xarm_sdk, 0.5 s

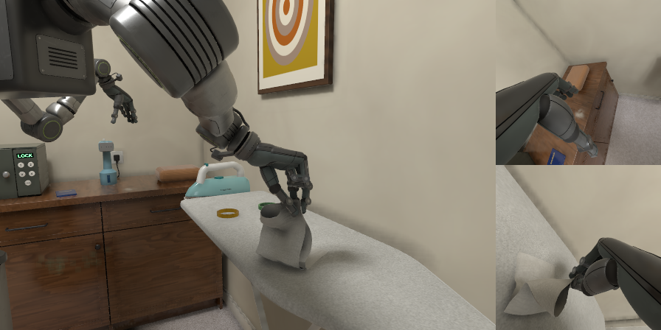R 215 -643 1005, -7 -40 -91, 76 -62 21, 0, tips 15 44 149, 29 58 149, 8 60 150, -12 51 67, -26 50 60. L 729 265 1195, 0 0 -100, -100 0 0, 114, tips 18 13 147, 25 -124 148, 5 -124 149, -15 -125 145, -33 -123 122. Camera -483 -795 1205, 92 35 -15, 35 -93 -1
right.set_servo_cartesian([215.4, -642.7, 1005.3, 166.9, 20.4, 46.2])
right.set_gripper_position(0)
right.move_thumb(15.3, 43.6, 149.1)
right.move_index(28.5, 57.6, 148.9)
right.move_middle(7.7, 60.4, 150.1)
right.move_ring(-12.0, 51.4, 66.6)
right.move_little(-26.3, 50.0, 60.4)
left.set_servo_cartesian([729.0, 264.7, 1195.2, 179.9, 0.1, -90.0])
left.set_gripper_position(850)
left.move_thumb(17.9, 12.6, 147.0)
left.move_index(25.1, -124.1, 148.4)
left.move_middle(4.8, -124.5, 149.1)
left.move_ring(-14.9, -125.3, 144.6)
left.move_little(-33.4, -122.9, 122.4)

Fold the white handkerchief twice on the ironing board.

right.set_servo_cartesian([254.8, -655.6, 941.5, 180.3, 23.8, 51.7])
right.move_thumb(18.8, 63.5, 142.8)
right.move_index(26.0, 50.4, 146.4)
right.move_middle(6.7, 51.6, 145.6)
right.move_ring(-12.0, 51.0, 66.9)
right.move_little(-25.8, 49.7, 60.4)
left.set_servo_cartesian([729.2, 264.5, 1195.1, 179.9, 0.1, -90.0])
